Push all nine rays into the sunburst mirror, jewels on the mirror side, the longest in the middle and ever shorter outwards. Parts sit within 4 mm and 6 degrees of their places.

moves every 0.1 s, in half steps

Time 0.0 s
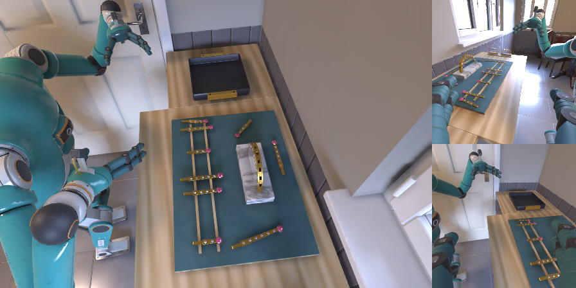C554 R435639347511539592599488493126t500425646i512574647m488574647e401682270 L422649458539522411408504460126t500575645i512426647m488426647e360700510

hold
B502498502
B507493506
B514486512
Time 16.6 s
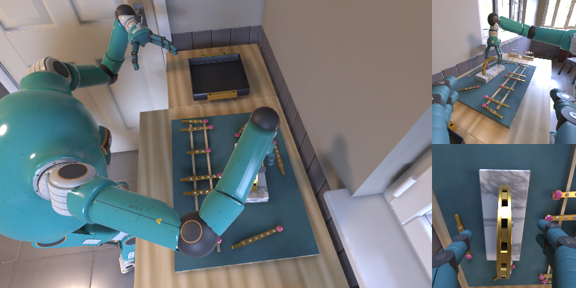C554 R528683365499599512401501489095t500444651i512556652m488556652e489643297 L446650454554522419417504445126t500575645i512426647m488426647e376700495

Rt500481495i500518495m500518495
R499500498t500493497m500508497
Rt500496498
hold
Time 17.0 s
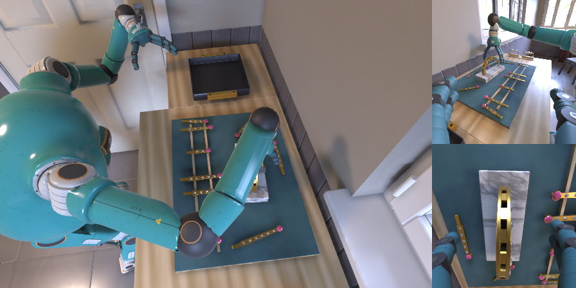C554 R528683365499599512401501489126t500426646i512573647m488573647e489643297 L446649454554522419417504445126t500575645i512426647m488426647e376700495

hold
hold
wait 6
R500482500t500509501i500492500m500492500 Lt500492500i500509500m500509500
R500462500t500513501i500488500m500488500 Lt500488500i500512500m500512500
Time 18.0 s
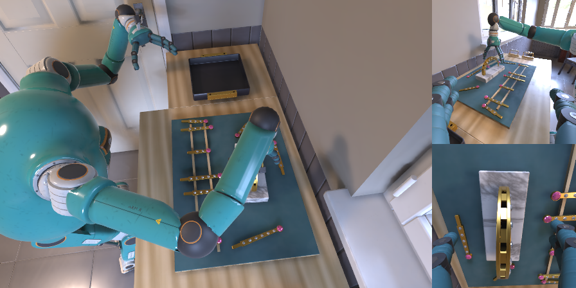C554 R528681364499599512401500489126t500427646i512571647m488571647e489643297 L446649454554522419417504445126t500573646i512429647m488429647e376700495

R496444499t500512499i500490499m500489499 Lt500489500i500511500m500511500
R495432498498504501500t500508499i500491499m500490499 Lt500492500i500511500m500511500
R501426502499522503500t500506499i500490499m500489499e503460520 Lt500493500i500511500m500511500
R510432509498542505500t500505500i500489500m500488500e500448523 Lt500494500i500511500m500511500
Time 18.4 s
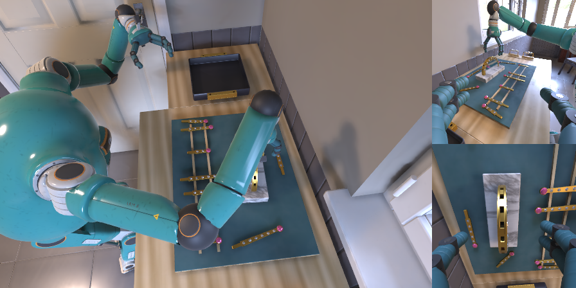C554 R528667365499599512400500497098t500441645i512557647m488556646e489637300 L446649454554522419417504445098t500560646i512444647m488444647e376700495

R518448515496568506500t500506500i500488500m500487499e503450531 Lt500494500i500511500m500511500
R525464521496588508500t500507500i500488496m500487494e505462538 Lt500493499i500511496m500511496
R530480523496596508500t500508500i500488492m500487489e509478543 Lt500492500i500511492m500511492
R532494524496596508500t500509500i500486485m500487486e510488545 Lt500492500i500513485m500513485
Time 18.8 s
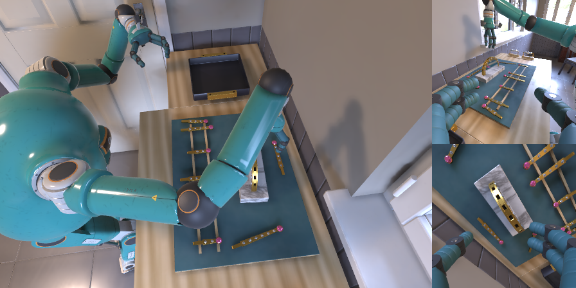C554 R532658368500599510412495547077t500447645i512543644m488541643e490628308 L446649454554522419417504445078t500552646i512457645m488457645e376700494

R533508526496596508500t500509497i500488488m500489490e510498545 Lt500491497i500512488m500512488
R533514526496598506500t500509493i500490493m500490495e507498544 Lt500491493i500511492m500511492
R533524526496598506500t500509489i500490498m500491499e504502541 Lt500491489i500510497m500510497
R533528526497598503500t500512487i500488499m500489500 Lt500488487i500511499m500511499
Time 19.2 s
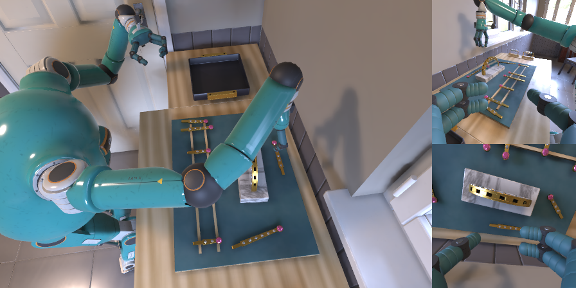C554 R540661374500600506476494597047t500461639i512526631m488525631e492628319 L446649454554522419417504445048t500539639i512474631m488474631e376700495

R532538524497596503500t500511491i500494500m500495500 Lt500490491i500505500m500505500
R531544527499596503500t500508495i500495499m500495499 Lt500492495i500505500m500505500
R531550527498596501500t500506499i500497500 Lt500494498i500504500m500504500
R530554525496594501500t500505500m500498500 Lt500495500
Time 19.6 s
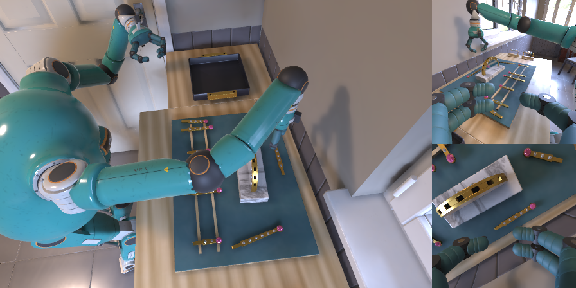C554 R547671380501600504548496588028t500473629i512518631m488518630e493632329 L446649454554522419417504445029t500527629i512481631m488481631e376700495

R530558523498592501500t500508500 Lt500493500
R527564522500592500500e500522542 Lt500494500
R524566519500584500500t500505500 Lt500495500
R521560516499572498500t500501499i500498499m500498499 Lt500500499i500501500m500501500
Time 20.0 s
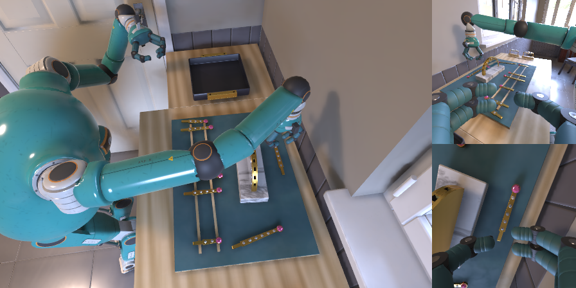C554 R552683384502600501590498544020t500480630i512517631m488517631e493637339 L446649454554522419417504445021t500521630i512483631m488483631e376700494

R512556510499552498500t500502500i500500499m500499500 Lt500498498i500503499m500503499
R506542506500532500500t500501499i500499499m500498499 Lt500499500i500501500m500501500
R503524503500514500500t500501500i500501500m500501500 Lt500498501i500499500m500499500
Ri500501501
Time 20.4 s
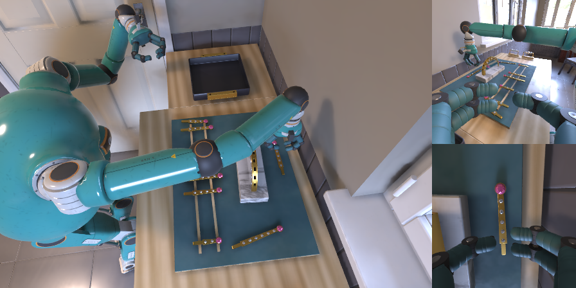C554 R555694386502600500599498511017t500482629i512516630m488516630e493642344 L446649454554522419417504445017t500519629i512484630m488484630e376700494

hold
hold
R500514500
R498530501
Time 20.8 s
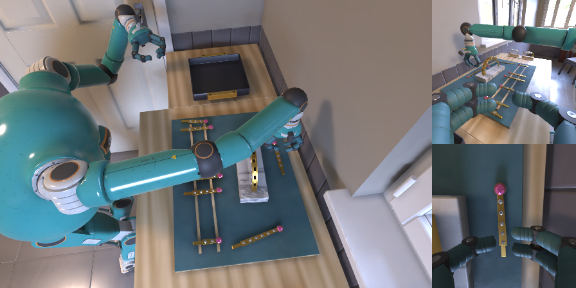C554 R555696386502600500599498511018t500482629i512517631m488517630e493642343 L446649454554522419417504445018t500518630i512483630m488483630e376700494

R496542501
R498546501500502500500
R498540501
R498530501
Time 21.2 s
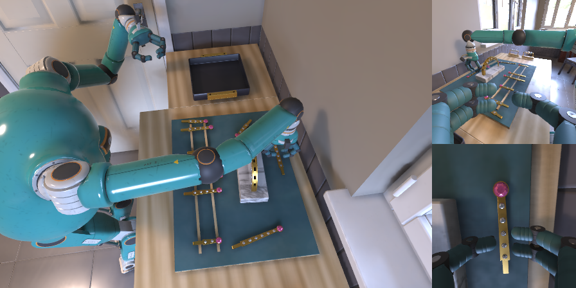C554 R554705387502600500599498510018t500482629i512517631m488517630e493647342 L446649454554522419417504445018t500518630i512483630m488483630e376700494

R500520500
R500514500
R500508500
hold
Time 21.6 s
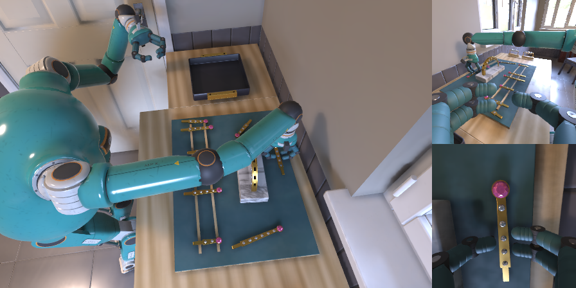C554 R554708387502600500599498510018t500482629i512517631m488517630e493649342 L446649454554522419417504445018t500518630i512483630m488483630e376700494

hold
Rt500504500i500496500m500496500
Rt500505500i500495500m500495500
Ri500495500
Rt500503500i500495500m500495500
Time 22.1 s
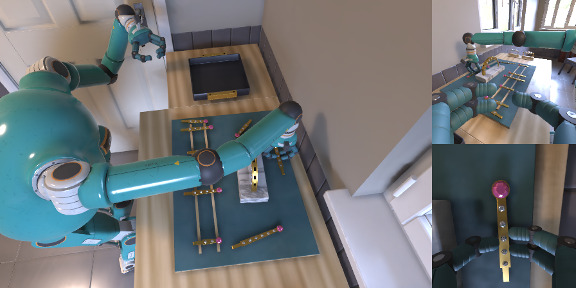C554 R554708387502600500599498510010t500486629i512513631m488513630e493649342 L446649454554522419417504445018t500518630i512483630m488483630e376700494

Rt500503500i500495500m500495500
Rt500499500i500499500m500501500
Rt500502498i500498498m500499498
hold
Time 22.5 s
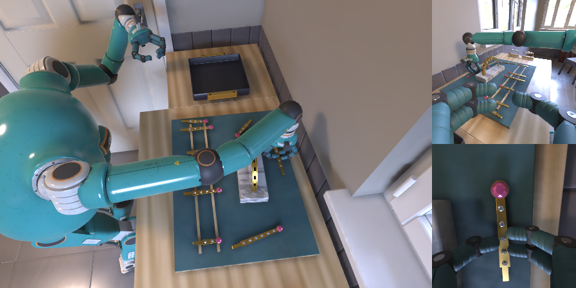C554 R554708387502600500599498510008t500486629i512511631m488512630e493649342 L446649454554522419417504445018t500518630i512483630m488483630e376700494

R500500500t500503498i500497499m500497499
R500494500t500504498i500497499m500496499
R500484500i500496499
R500474500t500505497i500496498m500496498
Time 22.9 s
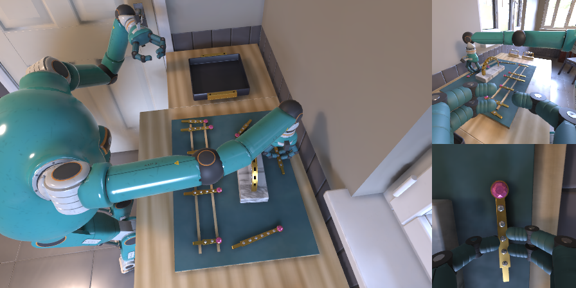C554 R554706387502600500599498510008t500486629i512511631m488512631e493648342 L446649454554522419417504445018t500518630i512483630m488483630e376700494

R500468500t500506497i500495498m500495498
R500478500
hold
Rt500508496i500494497m500493497
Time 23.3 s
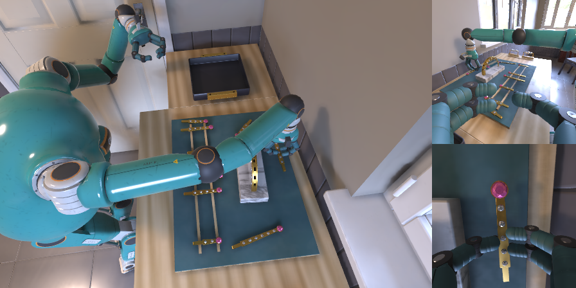C554 R554702387502600500599498510007t500486629i512511631m488511631e493646342 L446649454554522419417504445018t500518630i512483630m488483630e376700494

hold
R500496500500498500500i500493496
R496474499501484496500
R491452499498468490500e507468461
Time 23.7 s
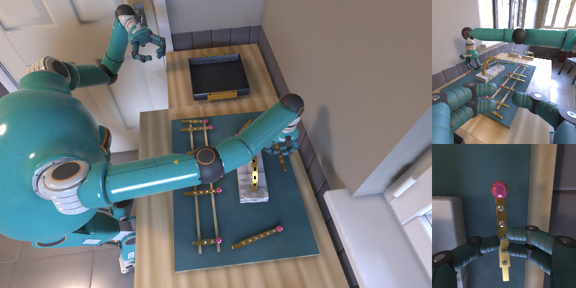C554 R554700387504600500599496515007t500486630i512510631m488511631e494645340 L446650454554522419417504445018t500518630i512483630m488483630e376700494

R485438499496448482500
R478432499493430479500
R477432500489422476500
R475438501485420476500
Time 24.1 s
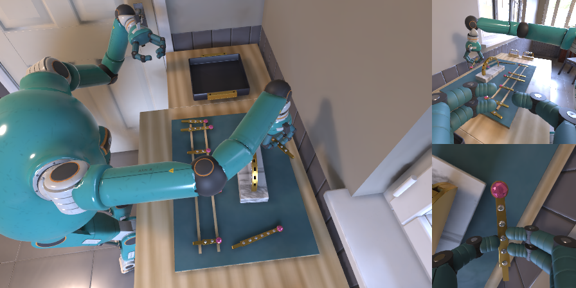C554 R550685387520598500578484560007t500486630i512510631m488511631e494637327 L446649454554522419417504445018t500518630i512483630m488483630e376700495

R475442501480422475500
R474444499476422475500e490462461
R472446499471424474500
R472450499470426475500
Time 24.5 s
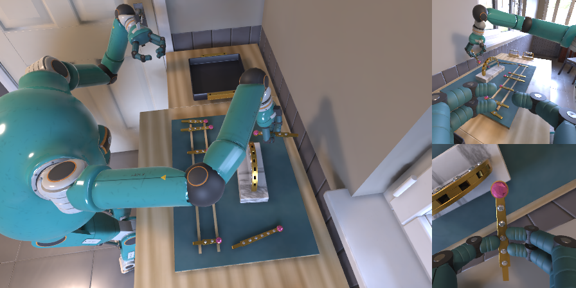C554 R545672387539592501526488596007t500486630i512510631m488511631e492629319 L446649454554522419417504445018t500518630i512483630m488483630e376700494

R472460499464426477500
R472456499461428476500
R472458499456430473500
R472462499454430472500
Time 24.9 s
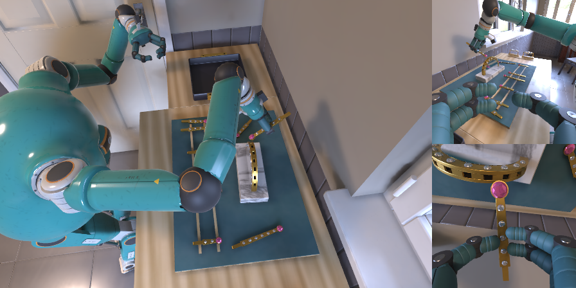C554 R539662386556583501472518594007t500486630i512510631m488511631e490625314 L446649454554522419417504445018t500518630i512483630m488483630e376700494

R472466499450434473500e490474489
R472470499446438475500e489472493
R474472499444440474500e489474493
R475472501441442472500
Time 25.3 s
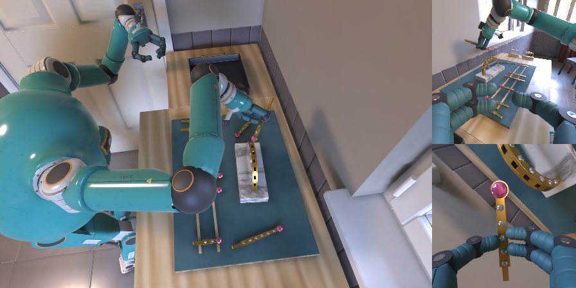C554 R533655386572569502442559556007t500486630i512510631m488511631e488619311 L446649454554522419417504445018t500518630i512483630m488483630e376700495

R474480499437444474500
R476482498435448474500
R477484500433452473500t500509494
R477488500430456472500
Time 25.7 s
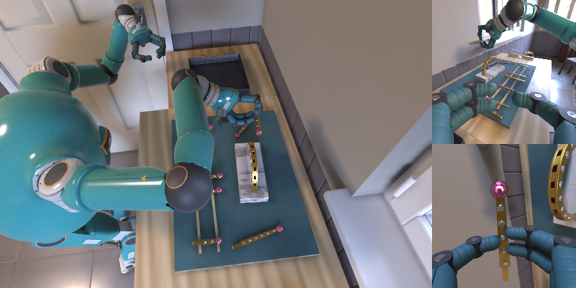C554 R528650386584554503446584495007t500486630i512510631m488511631e486615310 L446649454554522419417504445018t500518630i512483630m488483630e376700495

R478490499426460472500e493476511
R480494499424462472500
R482498498424466472500
R484502497422470473500
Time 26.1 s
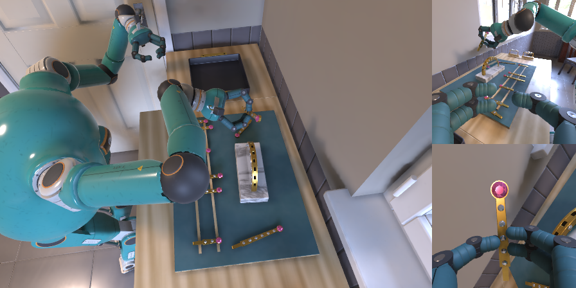C554 R524648386593536503474572436007t500486630i512510631m488511631e485611313 L446649454554522419417504445018t500518630i512483630m488483630e376700494

R487504498422474473500
R489508500420480472500e497482533
R495512498420484472500e495480540
R499516498420486472500
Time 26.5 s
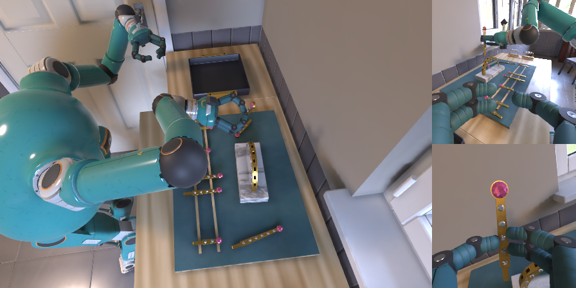C554 R522649385599516503499524403007t500486630i512510631m488511631e484607320 L446649454554522419417504445018t500518630i512483630m488483630e376700494

R505520496425492474500
R513522495432496478500
R522520496454498485500
R526518497474500492500
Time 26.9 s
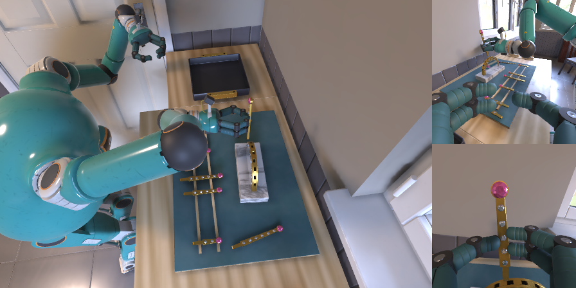C554 R524653385600500503503475403007t500486630i512510631m488511631e484606328 L446649454554522419417504445018t500518630i512483630m488483630e376700494

R518512498488500496500
hold
hold
hold
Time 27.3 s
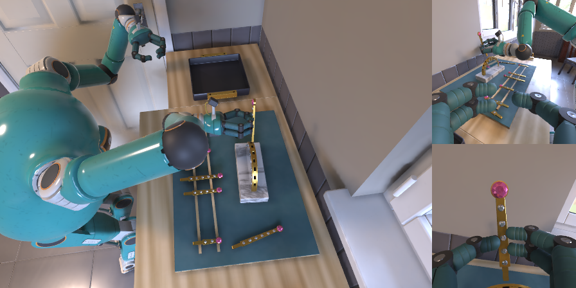C554 R527655385600499503502469405007t500486630i512510631m488511631e485607328 L446649454554522419417504445018t500518630i512483630m488483630e376700494

hold
R501514496500506500500
R502526493502510499500
R502524495
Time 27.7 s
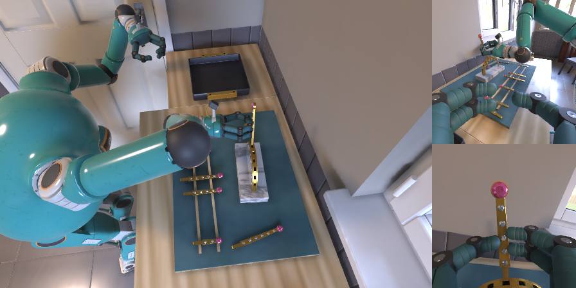C554 R527658383600498499498470405007t500486630i512510631m488511631e486609331 L446649454554522419417504445018t500518630i512483630m488483630e376700494

R502516495
R501512496500502500500
R499510496
R499506498
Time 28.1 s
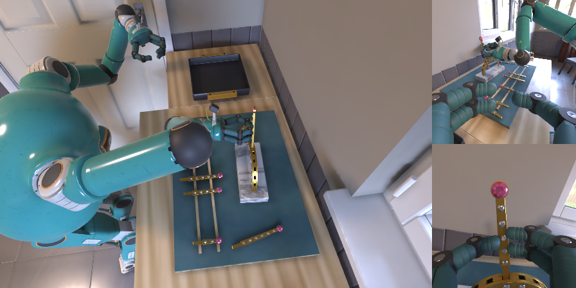C554 R527661383600498498497470405007t500486630i512510631m488511631e487611332 L446649454554522419417504445018t500518630i512483630m488483630e376700494

hold
hold
R501508497
R501514496
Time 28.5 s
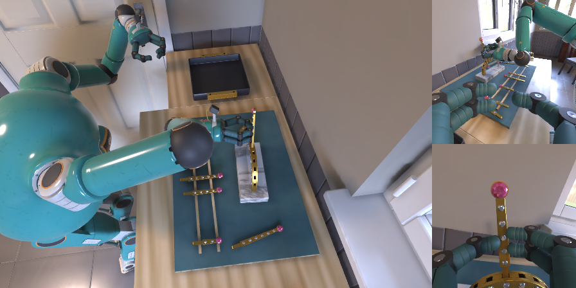C554 R527662382600498498497470405007t500486630i512510631m488511631e487612332 L446649454554522419417504445018t500518630i512483630m488483630e376700494

R501518496
R500518494
R500516494
R501512496t500507496i500495498m500494497
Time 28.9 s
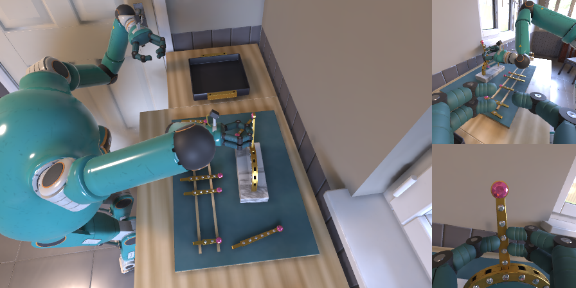C554 R527666381600498498497470405007t500486630i512510631m488511631e488614332 L446649454554522419417504445018t500518630i512483630m488483630e376700494

Rt500502499i500498499m500498499
Rt500499500i500501500m500501500
Rt500498500i500502500m500502500
Rt500496500i500504500m500504500
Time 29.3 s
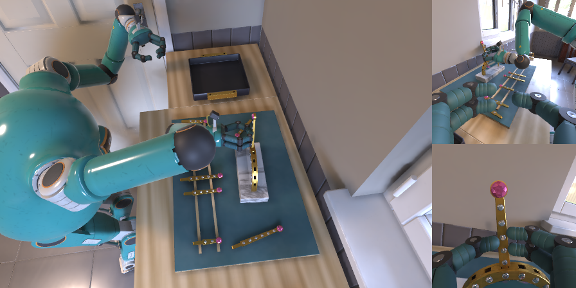C554 R527666381600498498497470405010t500485630i512512631m488512631e488615332 L446649454554522419417504445018t500518630i512483630m488483630e376700494

Rt500495500i500505500m500505500
Ri500505500m500504500
Rt500499500
Ri500502499
hold
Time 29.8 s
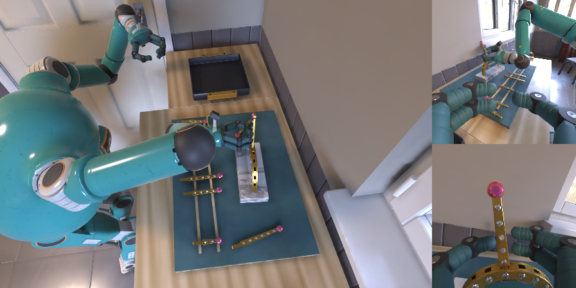C554 R527666381600498498497470405018t500482630i512517631m488517631e488615332 L446649454554522419417504445018t500518630i512483630m488483630e376700494

hold
Rm500500499
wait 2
R487500500
R471498498501498502500
R458490490504498511500
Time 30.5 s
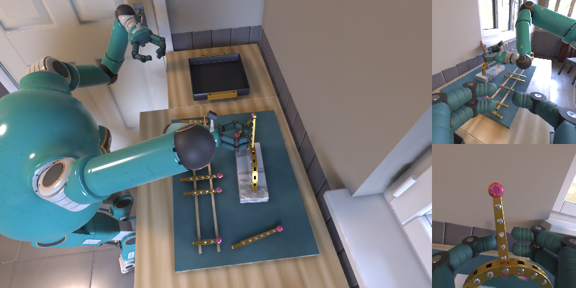C554 R524666381600499498498470405018t500482630i512517630m488517630e488615333 L446649454554522419417504445018t500518630i512483630m488483630e376700494

R453480477509498524500
R474478463521496535500
R498480454534498541500
R515484452545504543500
